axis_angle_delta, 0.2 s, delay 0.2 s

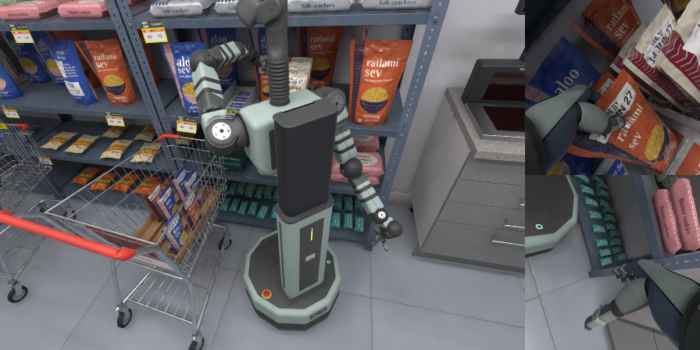R -213 -355 490, -19 -13 -97, 94 -30 -15, 81, tips 13 -10 103, 18 89 104, 3 90 105, -11 90 102. L 548 -202 1074, 11 -28 -95, -52 80 -30, 2, tips 13 -29 105, 18 -44 106, 3 -44 105, -11 -39 103. Base. Camera -704 392 1631, 69 -28 -67, -44 -90 -8

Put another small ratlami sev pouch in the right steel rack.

right position: 0.0 0.0 0.0
left position: 0.0 0.0 0.0; gripper: 2.8; thumb: 0.0 1.0 0.0; index: 0.0 -1.7 0.0; middle: 0.0 -1.5 0.0; ring: 0.0 -1.6 -0.1
base: 0.0 0.0 0.0
